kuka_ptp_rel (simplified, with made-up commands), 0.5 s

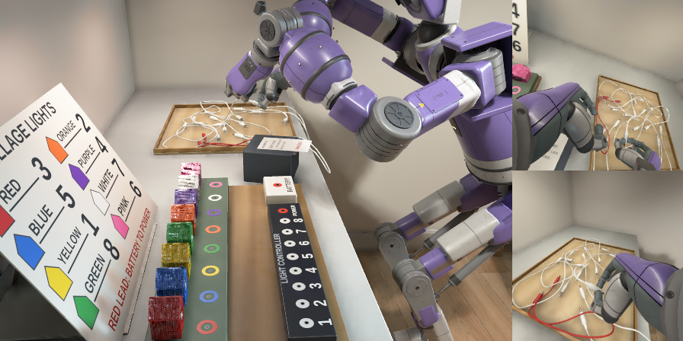R joints 156 6 -117 100 -92 99 3, 554 -44 100, 48 2 -88, 3 -100 0, 0, tips 18 36 105, 19 55 108, 6 44 63, -10 43 56. L joints 109 40 -43 96 84 -86 88, 582 76 187, -19 -80 -57, -85 -16 51, 11, tips 17 -28 106, 18 -65 107, 6 -43 74, -10 -40 66. Torso joints 266. Base. Camera 616 1199 465, -4 -92 -40, -100 5 -1

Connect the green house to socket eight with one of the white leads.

R: PTP_REL {A1 -4.75, A2 9.03, A3 1.94, A4 18.33, A5 -35.87, A6 -5.12, A7 4.69}
L: PTP_REL {A1 -3.36, A2 -3.26, A3 -1.17, A4 2.99, A5 -3.03, A6 4.90, A7 7.76}
L: GRIP(12.2)
